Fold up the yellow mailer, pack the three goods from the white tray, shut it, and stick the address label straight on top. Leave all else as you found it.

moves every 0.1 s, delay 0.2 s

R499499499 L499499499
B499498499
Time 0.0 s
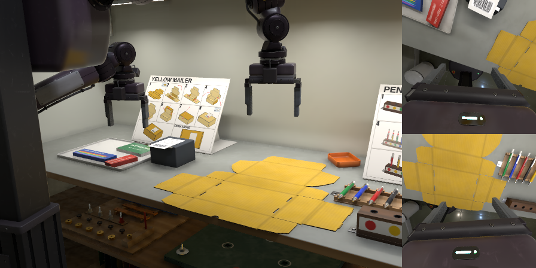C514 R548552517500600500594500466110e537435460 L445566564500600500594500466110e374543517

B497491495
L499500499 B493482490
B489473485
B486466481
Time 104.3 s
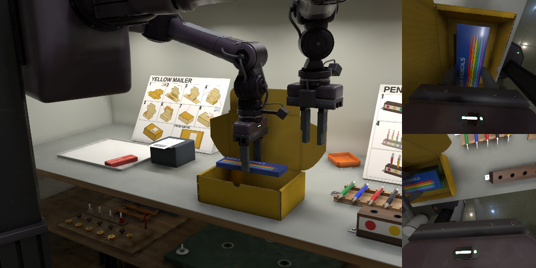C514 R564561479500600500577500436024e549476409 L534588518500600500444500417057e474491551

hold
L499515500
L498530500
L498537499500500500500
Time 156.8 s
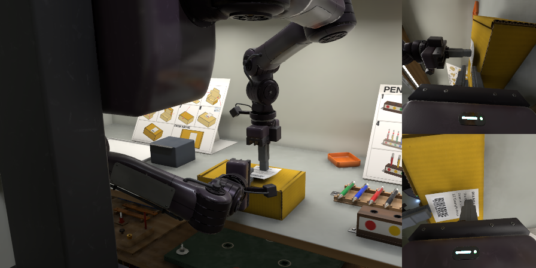C514 R543591524502600503554497584000e564491459 L531587505536512593493599490014e441553455

R496499493 L473492500e468499489
R492494487 L463486516e454498494
R487493482 L457482523e449495494
R484496480 L456481523e451491493
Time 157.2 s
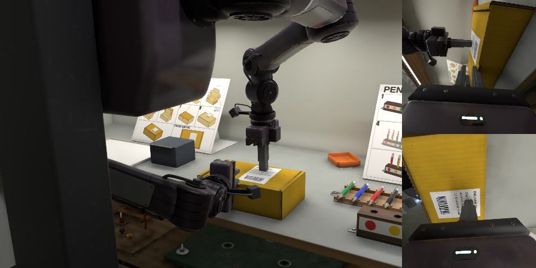C514 R542591521502600503554497584000e566491457 L518584503535513593493599489014e424553447

R490504486 L457482523e455489501
R497510495 L458482524
R500509499 L459483525
R499504499 L461484523
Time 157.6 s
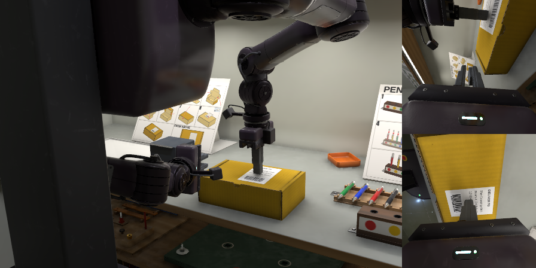C514 R538591515502600503554496584000e569491455 L500577511536513593493599489014e407549445

R496499494 L474490515
R492494488 L491496505
R489494483
R487497479
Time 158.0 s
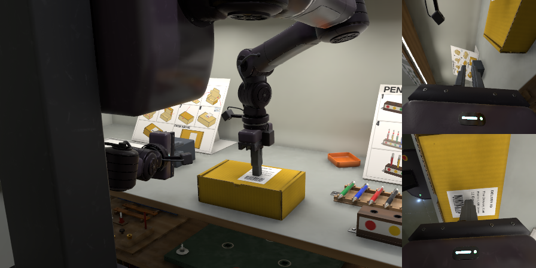C514 R536591514502600502554497584000e570491454 L487572519536513592493599489014e391543451

R490504484
R496509494
R500508499
hold
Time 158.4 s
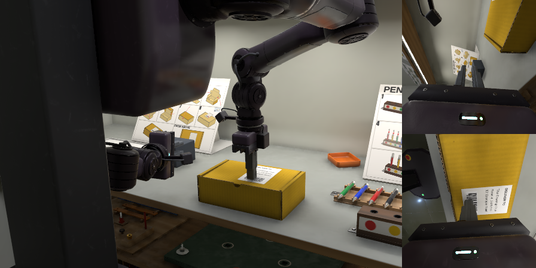C514 R533592507502600503554497584000e572493452 L487572519536512593493599490014e392543451

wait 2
L500500500
L500500501
hold
L500500500
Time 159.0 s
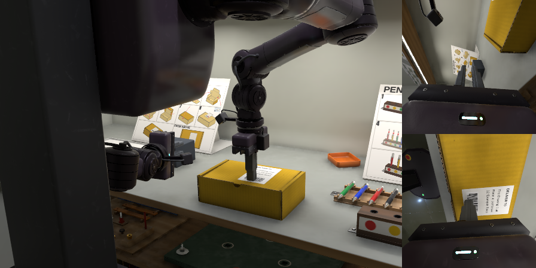C514 R533592507502600503554497584000e572493452 L487572519535512593493599489014e392544451

hold
hold
R500487501 L493497501500500500540
R501469501500500500540e505481499 L487495503500500500540
R503457503500500500540e505472500 L484494502500500500540
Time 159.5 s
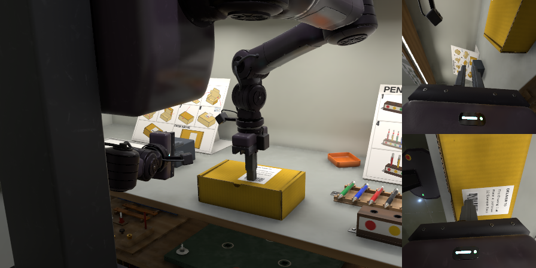C514 R533592507502600502554497584000e572492452 L487572519536512593493599489014e391543452

R504457503499500500540e502466501 L484493501500500500540
R505458504499500501540e499460502 L485493502500500500540
R506459505499500501540e496458502 L485494503501500500540
R507459506499500501540e493458501 L485494503
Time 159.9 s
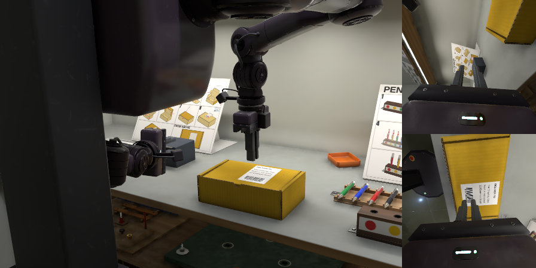C514 R534576509502600502554497584016e574482452 L481570520536513593493599489030e386540453

R506461505499500501540e492463500 L486494502
R504476502499500500540e494478500 L492496501
R501492499
hold
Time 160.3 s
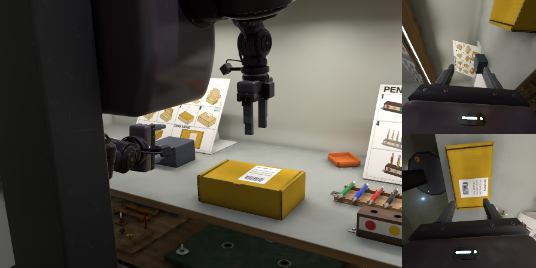C514 R537559512500600501554499584074e572463452 L474567522536512593493599490070e380536455

hold
hold
hold
hold
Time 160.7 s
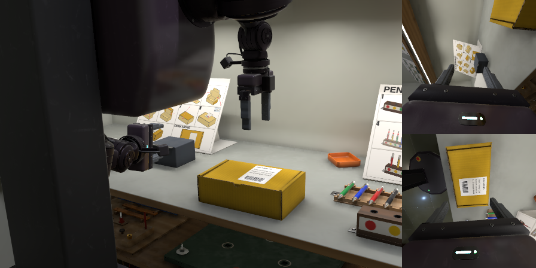C514 R537557512501600500555500584099e571462452 L474567522536512593493599490070e380535456

hold
L500499498
L500499497
hold
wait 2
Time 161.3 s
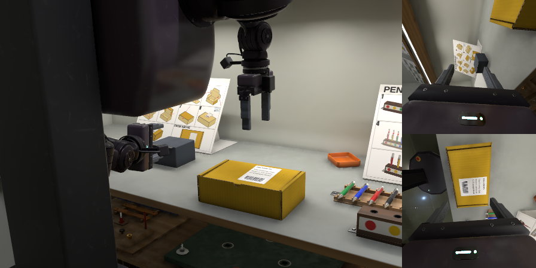C514 R537557512501600500555500584099e571462452 L474567522536512593493599490070e379535455

hold
hold
hold
hold
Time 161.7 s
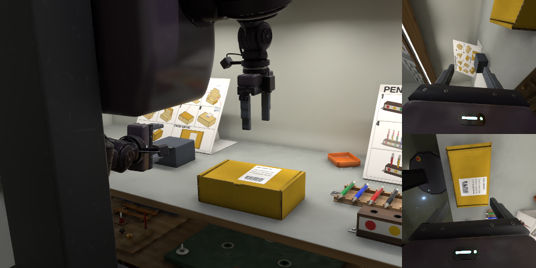C514 R537557512501600500555500584099e571462452 L474567521536512593493599490070e379535455

hold
hold
hold
hold
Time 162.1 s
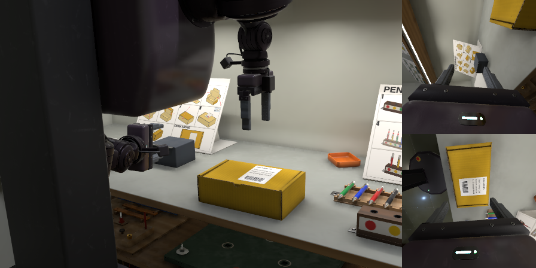C514 R537557512501600500555500584099e571462452 L474567522536512593493599490070e380535455

done
